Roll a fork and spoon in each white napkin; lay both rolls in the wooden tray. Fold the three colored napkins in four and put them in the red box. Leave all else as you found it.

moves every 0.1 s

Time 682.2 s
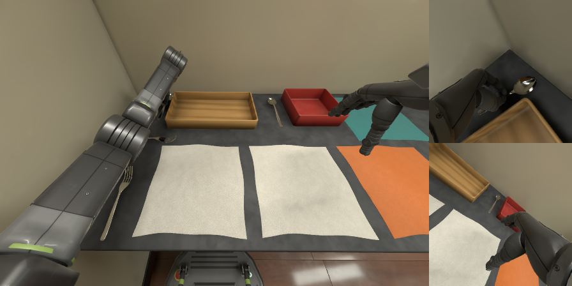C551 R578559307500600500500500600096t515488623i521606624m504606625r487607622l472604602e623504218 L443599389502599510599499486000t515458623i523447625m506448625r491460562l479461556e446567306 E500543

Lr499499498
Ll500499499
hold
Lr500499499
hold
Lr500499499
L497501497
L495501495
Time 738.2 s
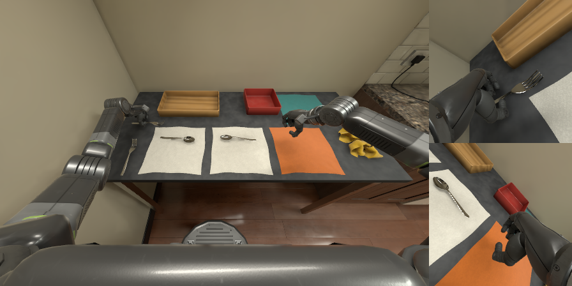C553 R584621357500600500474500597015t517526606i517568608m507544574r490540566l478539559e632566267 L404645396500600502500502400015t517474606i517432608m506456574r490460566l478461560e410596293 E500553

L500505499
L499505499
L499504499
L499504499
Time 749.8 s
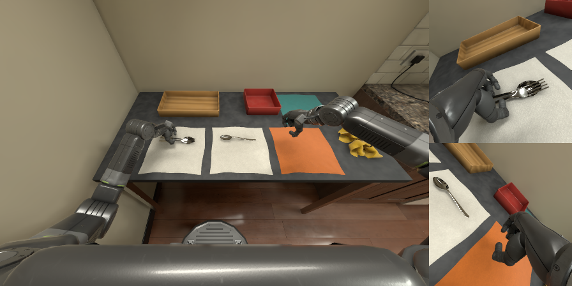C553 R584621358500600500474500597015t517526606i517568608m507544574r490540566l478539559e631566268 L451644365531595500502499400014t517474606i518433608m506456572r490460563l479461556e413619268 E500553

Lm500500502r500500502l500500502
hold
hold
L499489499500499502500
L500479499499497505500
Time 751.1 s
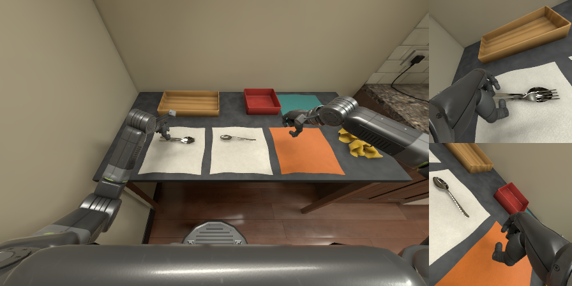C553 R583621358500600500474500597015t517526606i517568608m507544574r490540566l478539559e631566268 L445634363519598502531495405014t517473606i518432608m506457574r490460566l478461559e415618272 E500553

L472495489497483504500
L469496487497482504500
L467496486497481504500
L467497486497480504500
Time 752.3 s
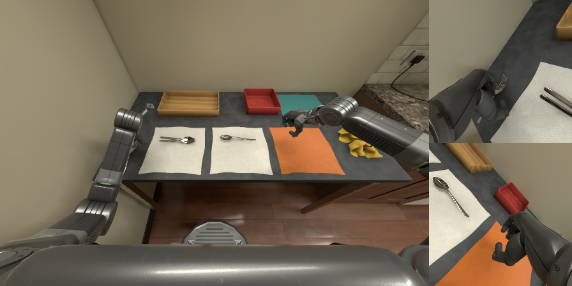C553 R584621358500600500474500597015t517526606i517568608m507544574r490540566l478539559e631566268 L413633350506600501588495453014t517473606i518432608m506457574r490460566l478461559e413618269 E500553

L481504491499483502500
L483505491499484502500
L484505491499485502500e499499500
L485505492499486502500
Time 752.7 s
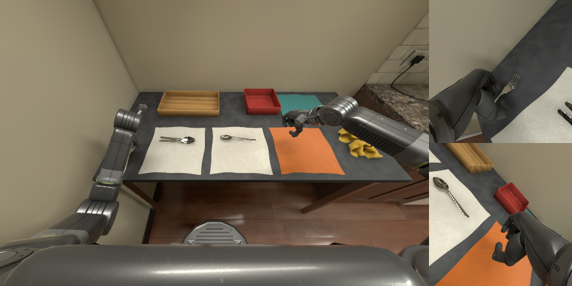C553 R584621358500600500474500597015t517526606i517568608m507544574r490540566l478539559e631566268 L406635346503600501597497477014t517473606i518432608m506457574r490460566l478461559e414619269 E500553

L486504493500487502500
L487505493500487501500e513505501
L488505493499488501500e520508502
L489505493499489501500e520507502
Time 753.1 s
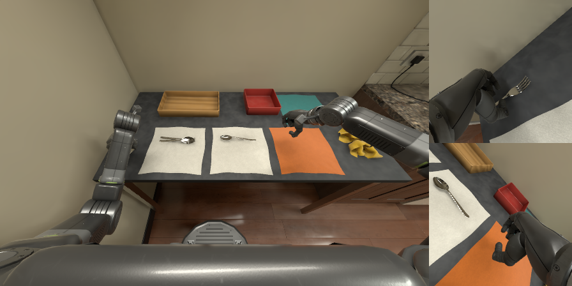C553 R584621358500600500474500597015t517526606i517568608m507544574r490540566l478539559e632566268 L401638344501600500600499494014t517473606i518432608m506457574r490460566l478461559e418620270 E500553

L493503495e511504501
L496501498500497501500
hold
hold
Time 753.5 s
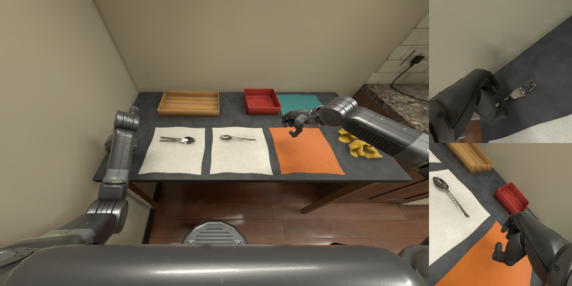C553 R584621358500600500474500597015t517526606i517568608m507544574r490540566l478539559e631566268 L399638343500600500600500501014t517473606i518432608m506457574r490460566l478461559e420621270 E500553

L500499499
L500502498
L499507495501500500500
L498512493
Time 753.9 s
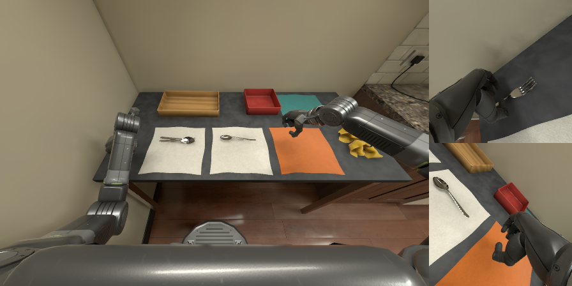C553 R583621358500600500474500597015t517526606i517568608m507544574r490540566l478539559e631566267 L398640342500600501600500501014t517473606i518432608m506457574r490460566l478461559e420622269 E500553

L498514491501500500500
L498511493501500500500
L499505496
hold
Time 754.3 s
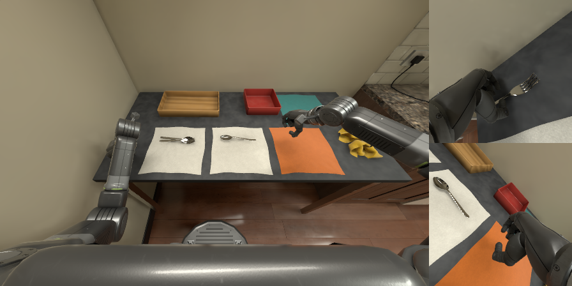C553 R584621358500600500474500597015t517526606i517568608m507544574r490540566l478539559e631566268 L398644340500600502600500501014t517473606i518432608m506457574r490460566l478461559e421623265 E500553

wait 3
L499500499
L499502499
L499504499
L500505500
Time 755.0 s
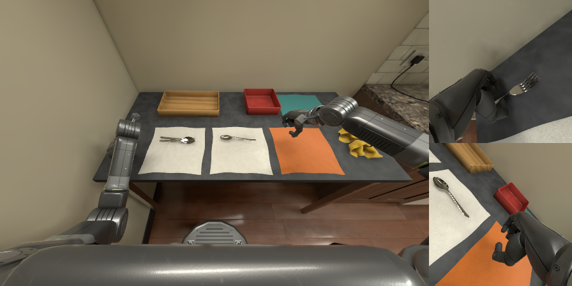C553 R584621358500600500474500597015t517526606i517568608m507544574r490540566l478539559e631566268 L398645340500600502600500501014t517473606i518432608m506457574r490460566l478461559e421624265 E500553

L500505500
L500505499
L499505499
L499505499
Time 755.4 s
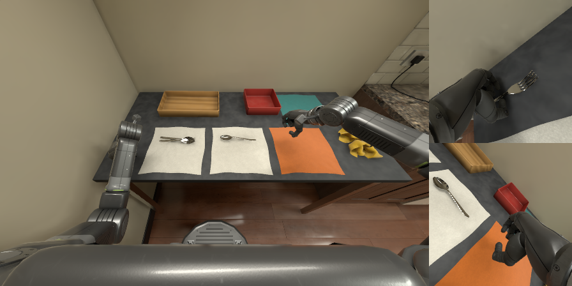C553 R584621358500600500474500597015t517526606i517568608m507544574r490540566l478539559e631566268 L398647340500600501600500501014t517473606i518432608m506457574r490460566l478461559e421624264 E500553

L499504499
L499503499
hold
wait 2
Lt500495500i500505500
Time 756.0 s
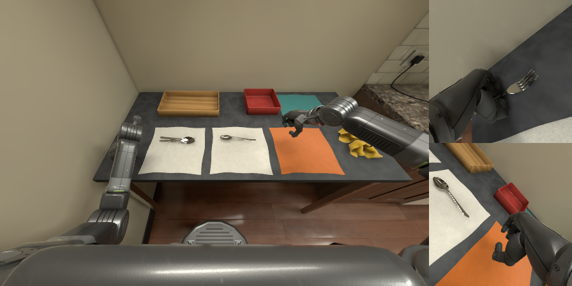C553 R584621358500600500474500597015t517526606i517568608m507544574r490540566l478539559e631566268 L398648340500600502600500501014t517473606i518432608m506457574r490460566l478461559e422624264 E500553

hold
Li500506500
Li500506499
Lt500499500i501506499
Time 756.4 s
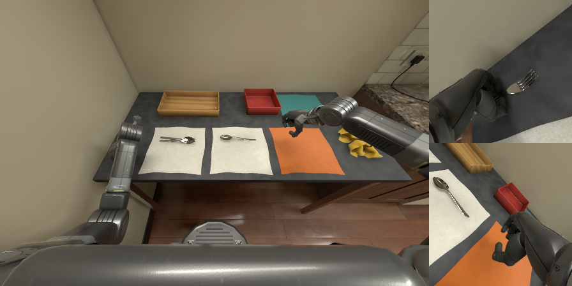C553 R584621358500600500474500597015t517526606i517568608m507544574r490540566l478539559e631566268 L398648340500600502600500501006t517468606i518439608m506457574r490460566l478461559e422624264 E500553

Lt500498500i501505500
Lt500497500i500505500
Lt500497500i500505500
Lt500497500i500505500
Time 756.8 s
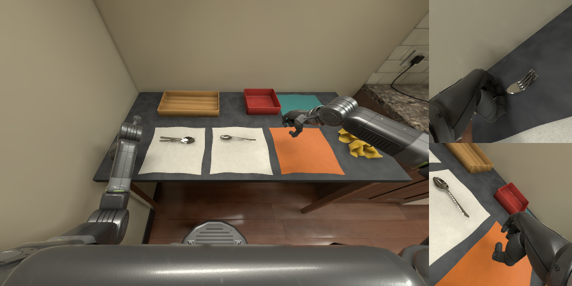C553 R584621358500600500474500597015t517526606i517568608m507544574r490540566l478539559e631566268 L398648340500600502600500501000t517466606i519444608m506457574r490460566l478461559e422624264 E500553

Lt500497500
Lt500500499i500501499
Lt501498498i501503497m500500499r500500499
Li501504497m500500497r500500497l501500497
Lt501496499i501504498
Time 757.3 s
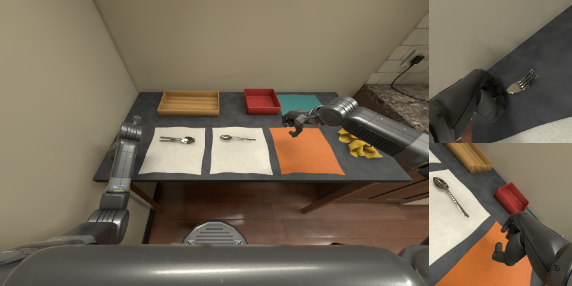C553 R584621358500600500474500597015t517526606i517568608m507544574r490540566l478539559e631566268 L398648340500600502600500501000t518464606i519447608m506457573r490460564l479461558e422624264 E500553

Lt500496499i500505498m500500497r500500497
Lm500500497r500500497l501500498
Li501505497m500500497l501499498
Li501504498m500500497r500500497l500500498
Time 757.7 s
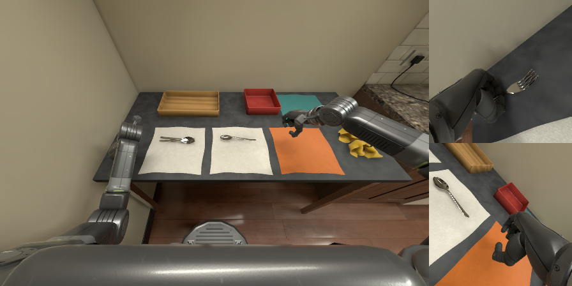C553 R584621358500600500474500597015t517526606i517568608m507544574r490540566l478539559e631566268 L398648340500600502600500501000t517464606i519447608m506456569r490460561l479461555e421624264 E500553

hold
Lm500500497r500499498l500499499
hold
hold
hold
